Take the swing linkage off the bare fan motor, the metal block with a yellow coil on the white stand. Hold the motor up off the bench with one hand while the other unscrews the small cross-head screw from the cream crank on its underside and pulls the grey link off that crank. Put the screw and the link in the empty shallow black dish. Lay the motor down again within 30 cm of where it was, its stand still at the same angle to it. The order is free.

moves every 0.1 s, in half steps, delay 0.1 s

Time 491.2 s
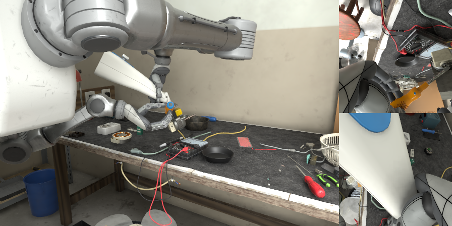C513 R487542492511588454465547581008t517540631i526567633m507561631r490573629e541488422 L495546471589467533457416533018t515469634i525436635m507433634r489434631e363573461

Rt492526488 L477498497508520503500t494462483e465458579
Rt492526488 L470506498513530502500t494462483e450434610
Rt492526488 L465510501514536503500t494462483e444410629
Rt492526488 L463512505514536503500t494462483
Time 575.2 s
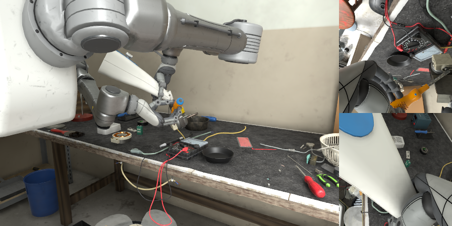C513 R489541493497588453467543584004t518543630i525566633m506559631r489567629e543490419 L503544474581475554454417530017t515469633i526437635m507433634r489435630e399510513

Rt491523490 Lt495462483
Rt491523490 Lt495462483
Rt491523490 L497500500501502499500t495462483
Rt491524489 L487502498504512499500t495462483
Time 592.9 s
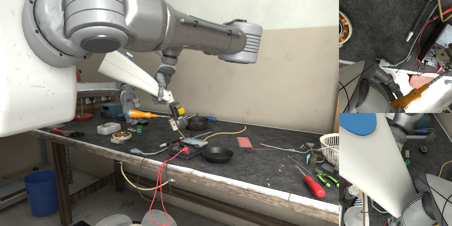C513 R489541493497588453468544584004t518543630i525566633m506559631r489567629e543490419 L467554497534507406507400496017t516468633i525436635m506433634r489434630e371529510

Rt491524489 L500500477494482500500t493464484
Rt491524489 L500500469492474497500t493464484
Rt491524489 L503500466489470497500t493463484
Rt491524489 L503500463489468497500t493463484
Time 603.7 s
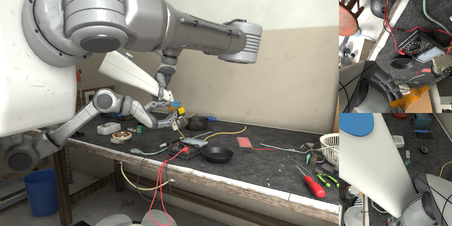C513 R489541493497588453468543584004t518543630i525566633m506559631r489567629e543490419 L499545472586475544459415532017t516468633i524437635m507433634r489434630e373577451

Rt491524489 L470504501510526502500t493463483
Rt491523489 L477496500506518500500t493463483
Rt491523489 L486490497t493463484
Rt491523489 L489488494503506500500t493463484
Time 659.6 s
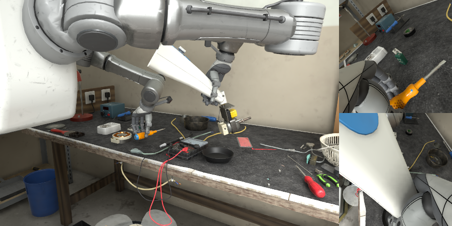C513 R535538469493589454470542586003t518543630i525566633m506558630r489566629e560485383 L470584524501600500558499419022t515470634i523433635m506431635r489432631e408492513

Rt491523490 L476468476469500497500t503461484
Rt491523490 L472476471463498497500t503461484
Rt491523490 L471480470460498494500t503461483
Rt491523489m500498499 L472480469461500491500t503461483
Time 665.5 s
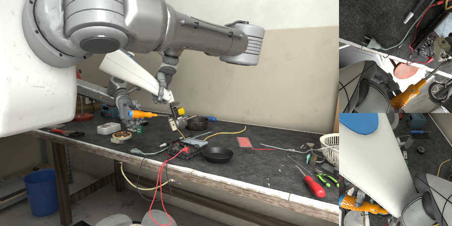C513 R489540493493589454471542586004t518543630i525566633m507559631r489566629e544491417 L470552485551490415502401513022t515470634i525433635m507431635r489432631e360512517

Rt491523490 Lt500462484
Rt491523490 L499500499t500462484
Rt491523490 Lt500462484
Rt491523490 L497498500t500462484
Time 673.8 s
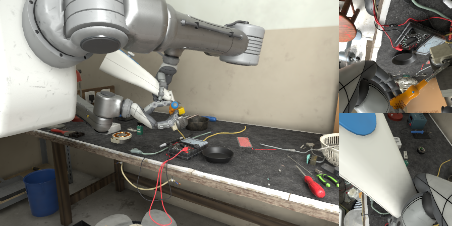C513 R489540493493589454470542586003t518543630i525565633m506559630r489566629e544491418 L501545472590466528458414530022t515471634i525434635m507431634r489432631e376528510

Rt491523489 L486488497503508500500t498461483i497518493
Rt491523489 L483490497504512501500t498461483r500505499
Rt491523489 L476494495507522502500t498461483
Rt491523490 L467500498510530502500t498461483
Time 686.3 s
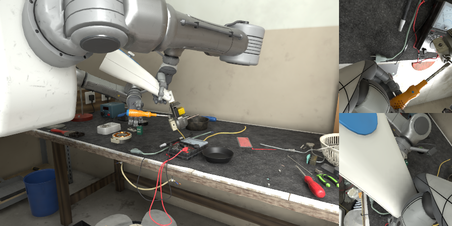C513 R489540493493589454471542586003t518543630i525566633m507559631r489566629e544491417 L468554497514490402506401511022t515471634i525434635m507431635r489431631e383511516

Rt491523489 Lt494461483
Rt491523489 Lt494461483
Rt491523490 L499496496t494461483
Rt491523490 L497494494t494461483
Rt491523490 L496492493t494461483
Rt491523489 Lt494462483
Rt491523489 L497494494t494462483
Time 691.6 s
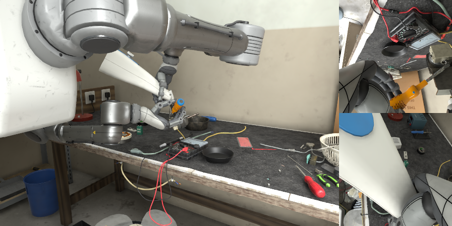C513 R489540493493589454470542586003t518543630i525565633m506559631r489566629e544491418 L505543474575456549440423522022t515471634i525434635m507432634r490432631e377562480

Rt491523490 L480496494506516500500t493461483
Rt491523489 L482492496504512499500t493461483
Rt491524489 L485488496503508500500t493461483
Rt491523489 L482490493506514500500t493461483r499506498
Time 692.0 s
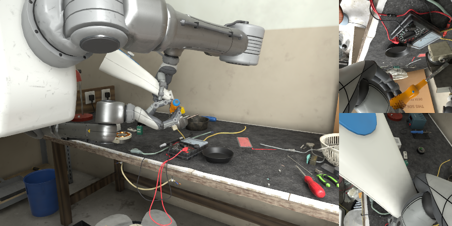C513 R489540493493589454470542586004t518543630i525565633m506559631r489566629e544491417 L502543473579455541443422525022t515471633i525434635m507431634r490432631e371559485

Rt491523490 L473496493510524502500t493462483
Rt491523490 L465502495511532503500t493462483
Rt491523490 L462506498511536503500t493461483
Rt491523489 L462510501514538503500t493462483
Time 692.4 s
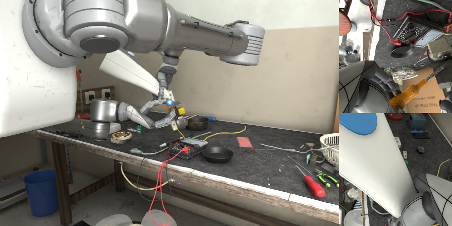C513 R489540493493589454471542586004t518543630i525565633m506559631r489566629e544491417 L497543471586454524449419529022t515471633i525434635m507431634r489432631e363553492

Rt491523489 L462510504514538503500t493462483
Rt491523490 L463510505514538503500t493462483
Rt491523490 L462510507514540503500t493462483
Rt491523490 L463508511514540503500t493462483
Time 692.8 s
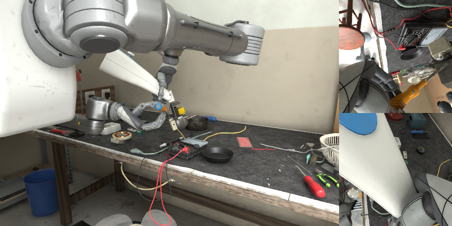C513 R489540493493589454471542586003t518543630i525565633m506559631r489566629e544491417 L490545471589455496459415534022t515471633i525434635m507431634r489432631e352544499

Rt491523490 L464508515514538503500t493462483
Rt491523489 L466508517514538503500t493462483
Rt491523489 L467508518514538503500t493462483
Rt491523490 L467506521514538503500t493462483
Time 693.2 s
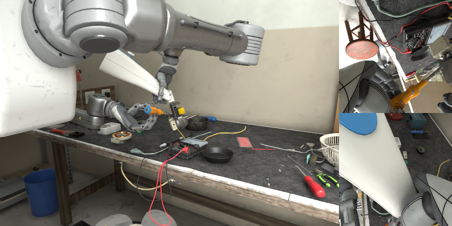C513 R489540493493589454471542586003t518543630i525565633m506559631r489566629e544491417 L483547473587458472469412536022t515471633i525434635m507431634r489432631e346536503

Rt491523490 L470504524514538503500t493462483
Rt491523490 L473504527514538503500t493462483
Rt491523490 L476504527514540503500t493462483r501507498
Rt491523490 L477504528514540503500t493462483
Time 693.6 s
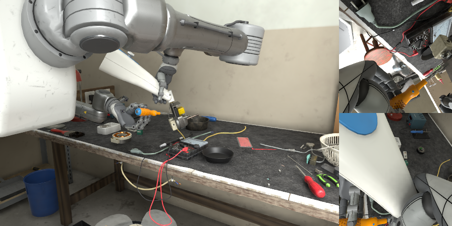C513 R489540493493589454471542586003t518543630i525565633m506559631r489566629e544491417 L476550478575465444482408534022t515471633i525434635m507431634r489432631e347529508

Rt491523490 L480502528513538504500t493462483
Rt491523490 L484502529513538504500t493462483e549464525
Rt491523490 L485502531514538503500t493462483e560464525
Rt491523490 L487502532514538503500t493462483e566466522
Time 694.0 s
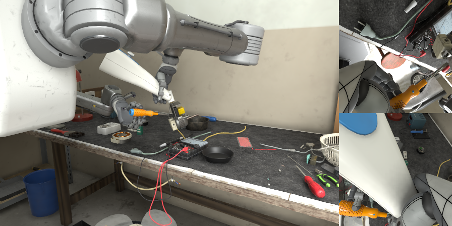C513 R489540493493589454471542586003t518543630i525565633m506559631r489566629e544491417 L471551483558472423493405529022t515471633i525434635m507431634r490432631e354522513

Rt491523490 L490500532514538503500t493462483
Rt491523490 L494498531514538503500t493462483
Rt491523490 L495498530513536502500t493462483
Rt491523490 L497496520510524502500t493462483
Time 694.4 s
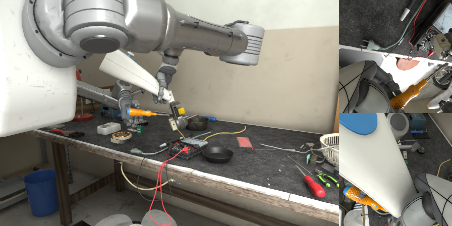C513 R489540493493589454471542586003t518543630i525565633m506559631r489566629e544491417 L468552490536481409501402521022t515471633i525434635m507431634r490432631e366515516

Rt491523490 L497498506504512501500t493462483
Rt491523489 Lt493462483
Rt491523489 Lt493462483
Rt491523490 Lt493462483
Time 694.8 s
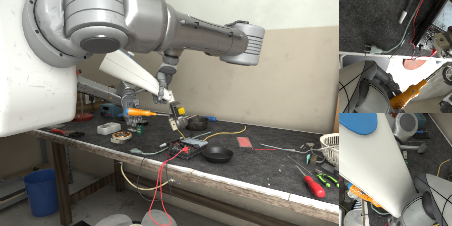C513 R489540493493589454471542586003t518543630i525565633m506559631r489566629e544491417 L468552492528484406503402518022t515471633i525434635m507431634r490432631e372513517

Rt491523490 L501498501t493462483
Rt491523490 L501500504503498500500t493462483
Rt491523490 L501502504t493462483
Rt491523490 L500502500501498501500t493462484r499507497
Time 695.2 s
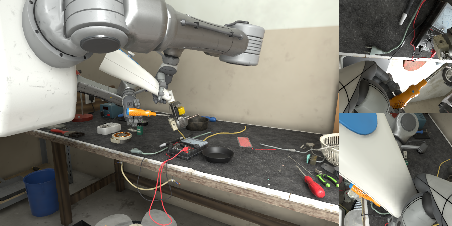C513 R489540493493589454471542586003t518543630i525565633m506559631r489566629e544491417 L468552493529485406503402517022t515471633i525434635m507431634r490432631e372513517

Rt491523489 L500502497t493462484
Rt491523489 L500502497t493462483
Rt491523490 Lt493462483r500506498
Rt491523490 L499500499t493462484
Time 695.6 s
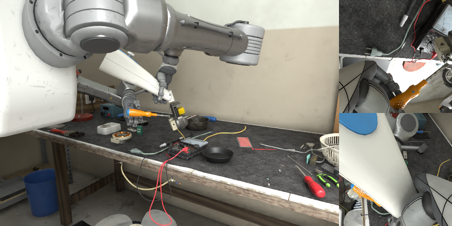C513 R489540493493589454471542586003t518543630i525565633m506558631r489566629e544491417 L468553493530485406504402517022t515471633i525434635m507431634r489432631e373513517

Rt491523490 L499500499t493462484
Rt491523490 L499500499t493462484
Rt491523490 L499498499t493462484
Rt491523489 L499498499t493462484
Rt491523489 L499498499t493462484
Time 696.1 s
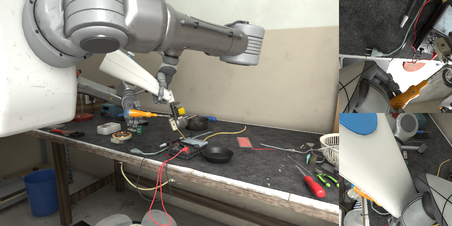C513 R489540493493589454471542586003t518543630i525565633m506558631r489566629e544491417 L468554493530485406503402517022t515471633i525434635m507431634r489432631e373513517

Rt491523490 Lt493462484
Rt491523490 Lt493462484
Rt491523490 L499500496t493462484
Rt491523490 L500502494t493462484
Rt491523490 Lt493462484
Rt491523489 L500500497t493462484
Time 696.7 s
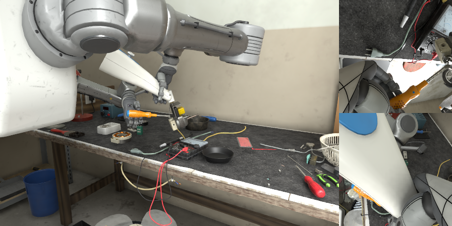C513 R489540493493589454471542586003t518543630i525565633m506558631r489566629e544491417 L468554493530485406503402517022t515471633i525434635m507431634r489432631e373513517

Rt491523489 Lt493462484
Rt491523490 Lt493462484m500510497
Rt491523490 Lt493462484
Rt491523490 Lt493462484
Rt491523490 L497492497t493462483
Rt491523489 L496482496t493462483
Rt491523489 L494482497t493462484m499510496
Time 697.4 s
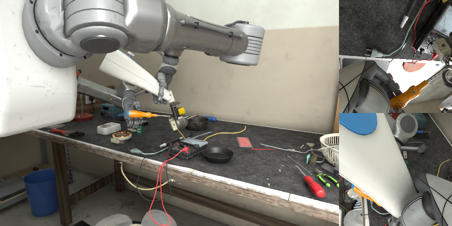C513 R489540493493589454471542586003t518543630i525565633m506558631r489566629e544491417 L468554493530485406503402517022t515471633i525434635m507431635r489432631e373514517

Rt491523490 Lt493462484
Rt491523490 Lt493462484
Rt491523490 L500498497t493462484
Rt491523490 L501500496t493462484
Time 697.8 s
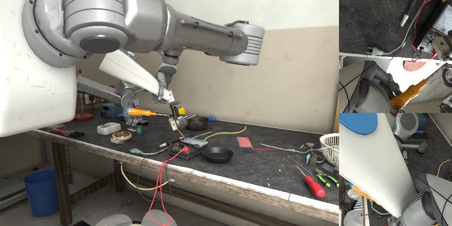C513 R489540493493589454471542586003t518543630i525565633m506558631r489566629e544491417 L467552493530485406504402517022t515471633i525434635m507431634r489432631e372512517

Rt491523489 L501500496t493462484
Rt491523489 L500500497t493462484
Rt491523490 Lt493462484
Rt491523490 Lt493462484
Rt491523490 Lt493462484
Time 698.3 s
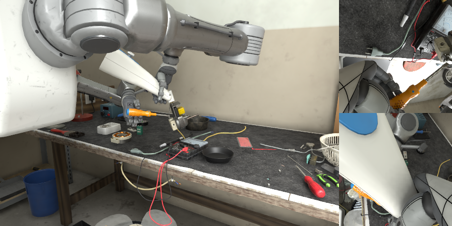C513 R489540493493589454471542586003t518543630i525565633m506558631r489566629e544491417 L468553493530485406504402517022t515471633i525434635m507431634r489432631e372513517

Rt491523490 Lt493462484
Rt491523489 L499498493500498500500t493462484
Rt491523489 L499498490500494500500t493462484
Rt491523490 L497498491499494499500t493462484
Rt491523490 L499500496t493462484
Rt491523490 Lt493462484
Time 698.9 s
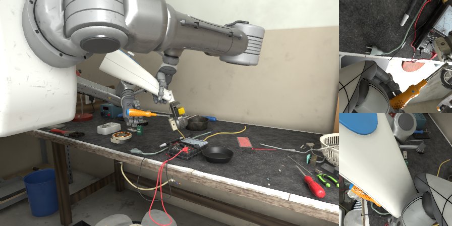C513 R489540493493589454471542586003t518543630i525565633m506558631r489566629e544491417 L468553492532484407503402518022t515471633i525434635m507431634r489432631e370513517

Rt491523489 L500500497t493462484
Rt491523489 L500502497t493462484
Rt491523490 Lt493462484
Rt491523490 L500500497t493462484
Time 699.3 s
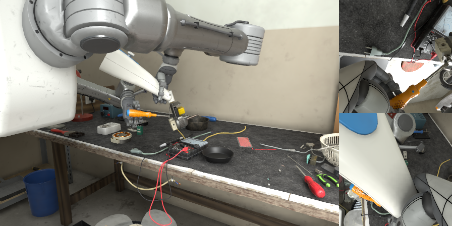C513 R489540493493589454471542586003t518543630i525565633m506558631r489566629e544491417 L468554493533484407503402518022t515471633i525434635m507431634r489432631e371514517

Rt491523490 L500500497t493462484
Rt491523490 Lt493462484
Rt491523489 Lt493462484
Rt491523489 Lt493462484
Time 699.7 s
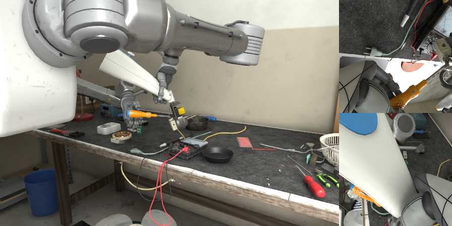C513 R489540493493589454471542586003t518543630i525565633m506558631r489566629e544491417 L468554493533484407502402518022t515471633i525434635m507431634r489432631e371514517

Rt491523490 Lt493462484
Rt491523490 Lt493462484
Rt491523490 L502498490500492500500t493462484
Rt491523489 L503500480496482499500t493462484
Rt491523489 L505500470490474498500t493462484
Rt491523490 L506500463487468498500t493462484
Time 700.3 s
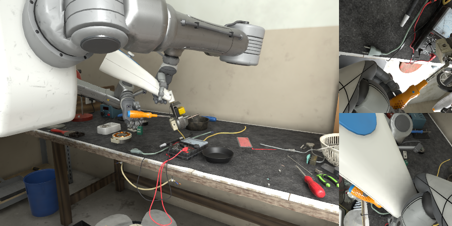C513 R489540493493589454471542586003t518543630i525565633m506558631r489566629e544491417 L469554491538483409501402519022t515471633i525434635m507431634r489432631e368515516

Rt491523490 L509498461487464498500t493462484e446528485
Rt491523489 L512496458486462497500t493462484e448532481
Rt491524489 L515494461486460497500t493461484e454534478
Rt491524489 L518494461485460496500t493461484e459538475
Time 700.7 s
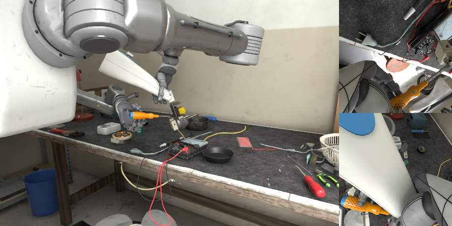C513 R489540493493588454470542586003t518543630i525565633m506558631r489566629e544491418 L472554485558475422493404526022t515471634i525434635m507432634r489432630e356521513

Rt491524489 L520492464485460496500t493461484e466540474
Rt491524489 L523494464484460498500t493461484e472544471
Rt491524489 L526492466484460498500t493461483e479546470
Rt491524489 L529490466485460496500t493461483e489546472
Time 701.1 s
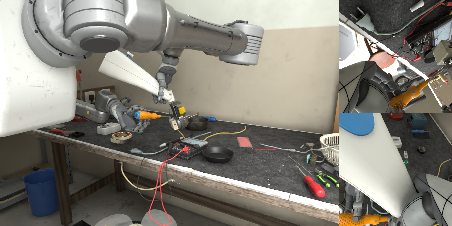C513 R489540493493588454470542586003t518543630i525565633m506559631r489566629e544491418 L477553478576466444483407533022t515471634i525435635m507432634r489433630e348528508

Rt491524489 L530488471485460496500t493461483e496546470
Rt491524489 L531488472486460497500t493461483e505546470
Rt491524489 L533488476486460497500t493461483e515544472
Rt491524489 L534488478485460496500t493461483
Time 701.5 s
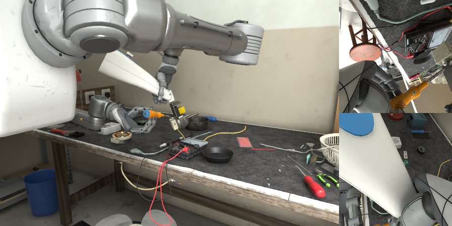C513 R489540493493589454470542586003t518543630i525565633m506559631r489566629e544491418 L483551474587460471471411535022t515471634i525435635m507432634r489433630e346537503

Rt491524489 L536486482485462496500t493461483
Rt491523489 L537486484486462497500t493461483
Rt491523489 L537486486486460497500t493461483e548542472
Rt491523489 L537484489487460496500t493461483e554550464
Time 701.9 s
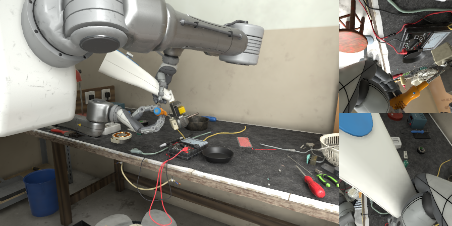C513 R489540493493589454470542586003t518543630i525565633m506559631r489566629e544491418 L491548472590457500459415534022t515471634i525435635m507432634r489433630e352544499

Rt491523490 L537484492486460497500t493461483m500509497e560552458
Rt491523490 L538484496485460496500t493461483e567550457
Rt491523489 L540484501486460494500t493461483
Rt491524489 L538484502487460496500t493461483
